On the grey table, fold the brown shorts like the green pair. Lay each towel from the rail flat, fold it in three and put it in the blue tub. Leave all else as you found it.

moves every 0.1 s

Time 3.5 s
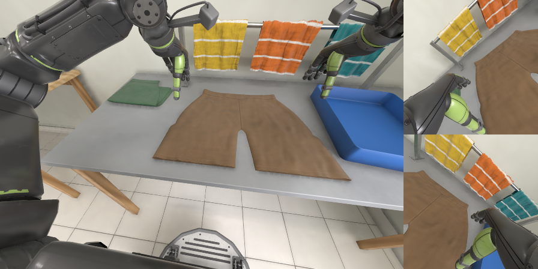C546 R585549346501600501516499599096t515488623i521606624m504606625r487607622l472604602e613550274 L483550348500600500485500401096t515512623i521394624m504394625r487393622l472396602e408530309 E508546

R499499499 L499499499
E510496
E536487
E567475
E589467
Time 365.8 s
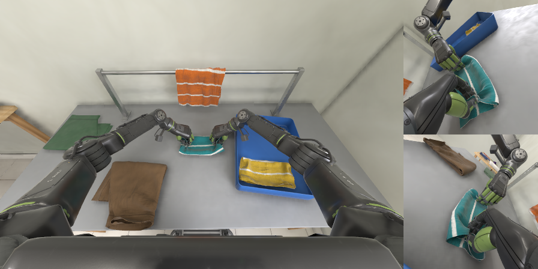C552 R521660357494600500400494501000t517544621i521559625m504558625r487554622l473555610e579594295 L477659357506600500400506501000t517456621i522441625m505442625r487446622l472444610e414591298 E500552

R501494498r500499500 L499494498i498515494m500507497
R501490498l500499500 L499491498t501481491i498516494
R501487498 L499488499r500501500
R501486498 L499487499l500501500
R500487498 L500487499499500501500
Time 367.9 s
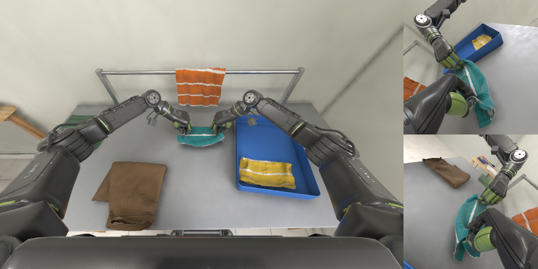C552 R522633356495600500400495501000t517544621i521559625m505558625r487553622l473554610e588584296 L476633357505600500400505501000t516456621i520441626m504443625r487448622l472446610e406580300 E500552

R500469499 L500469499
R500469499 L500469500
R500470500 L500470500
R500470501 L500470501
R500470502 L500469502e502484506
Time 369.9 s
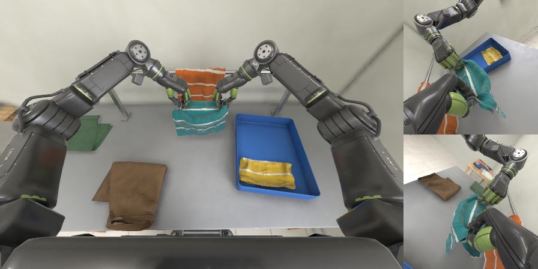C552 R521595360495600500400495501000t517544621i521559625m505558625r487553622l473554610e588566303 L476595361505600499400505501000t516456621i520441626m504443625r487448622l472446610e406562305 E500552

B501484500
B501473501
B502463501
Rt501518492 B502454500
L503498499500500501500 B502448500
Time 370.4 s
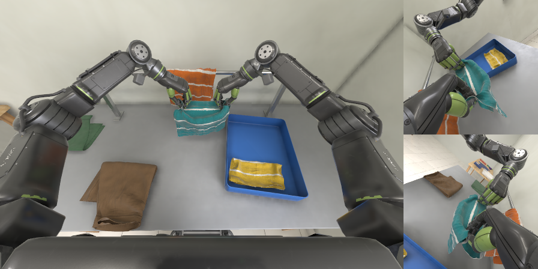C552 R523595360495600500400495501000t517544621i521559625m505558625r487553622l473554610e589566302 L478595361505600499400505501000t516456621i520441626m504443625r487448622l472446610e408562305 E500552

Ri500484494 B502444501
B502443501
Ri499484494r500499500 B502443501
Rm500491497l500499500 B503445501
B503449501
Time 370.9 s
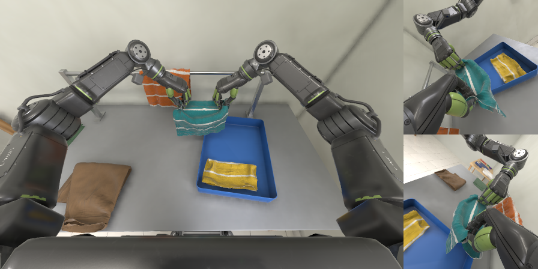C552 R521595360495600500400495501000t517545621i521559626m504558625r487552622l473554610e587566303 L476594361505600499400505501000t516456621i520441626m504443625r487448622l472446610e406562305 E500552

Rt501518491m500491496 B502456501
Ri499483494 B501464501
B501474500
Rt501519491 B500485500
Ri499483493r500499500l500499500
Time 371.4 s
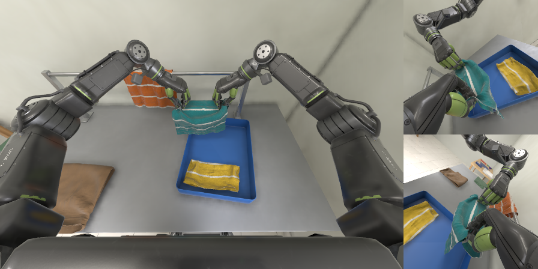C552 R520595360495600500400495501000t517544621i521558626m504557626r487552621l473554610e585566303 L475594361504600499400504501000t516456621i520441626m504443625r487448622l472446610e404562305 E500552

Rt501520491
hold
Rm501491496
hold
hold
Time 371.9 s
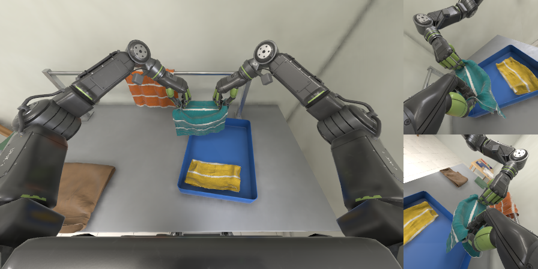C552 R522595360495600500400495501000t517544622i521559626m504558626r487551621l473553610e588566303 L476595361505600499400505501000t516456621i520441626m504443625r487448622l472446610e407562305 E500552

hold
hold
hold
R505499499 L505499500
R513499499500501500500 L513499501500501500500
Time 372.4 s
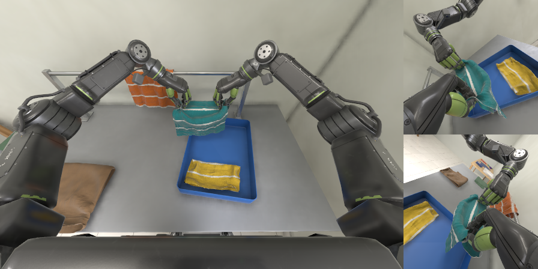C552 R523595360495600500400495501000t517544622i521559626m505558626r487551621l473553610e588566302 L477595361505600499400505501000t516456621i520441626m504443625r487448622l472446610e408562306 E500552

R521500499500503500500 L521500503500502500500
R526500499500503500500 L527500504501503500500
R529501499500503500500i499482493 L529501505501503500500
R528502500500503500500 L528502505500503500500
R525503501500503500500 L525504505500503500500
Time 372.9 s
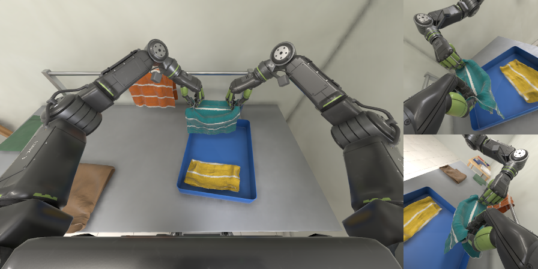C552 R536596360495600500400495506000t517544622i521559626m505557626r487551621l473553610e595567298 L491596364505600499400505506000t516456621i520441626m504443625r487448622l472446610e420562310 E500552

R522504501500503500500 L522504505501504500500
R518505501500504500500 L518505505501504500500
R513505501500504500500 L513505505501503499500
R509506502501503500500 L508506506500502499500
R504507502501502499500 L504508506500502500500
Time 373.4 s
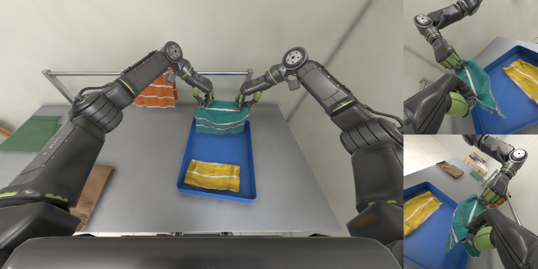C552 R545599361494600501401494513000t517544622i521559626m505557626r487551621l473553610e600568294 L500599368505600499401505512000t516456621i519441626m504443625r487448622l472446610e432562313 E500552

R501512503 L502512505
R500517504500501500500e496504502 L500517505
R500520505 L499520504
R500519505 L499520504
R499516504 L499516502
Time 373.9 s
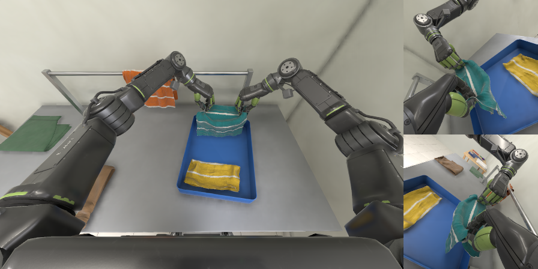C552 R546609364495600501401495514000t517544622i522559626m505557626r487551621l473553610e598571294 L501609371505600499401505514000t516456621i519441626m504443625r487448622l472446610e439565313 E500552

R499511502 L499511501
R499505500 L499505499
L499500498
hold
hold
